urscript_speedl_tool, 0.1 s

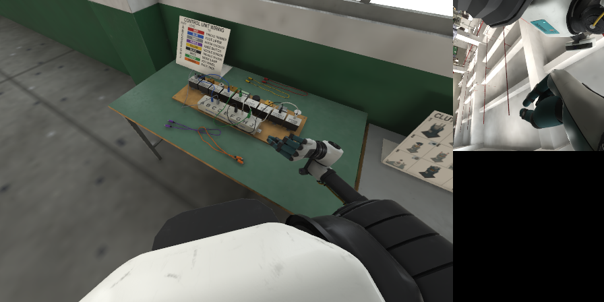R 146 399 281, -86 -11 50, -38 -50 -77, 0, tips 15 37 125, 16 56 125, 7 43 74, -10 40 66, -22 39 59. Base. Head -12 57. Camera 688, 0 86 52, 100 0 0

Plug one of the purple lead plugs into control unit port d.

speedl(in_tool([-0.001, 0.006, -0.012, 0.00, 0.00, 0.00]), a=5)
rq_move(255)
set_thumb([0.000, 0.000, 0.000])
set_index([0.000, 0.000, 0.000])
set_middle([0.000, 0.000, 0.000])
set_ring([0.000, 0.000, 0.000])
set_little([0.000, 0.000, 0.000])
set_base([0.023, 0.019, 0.00])
set_head([0.00, 0.00])
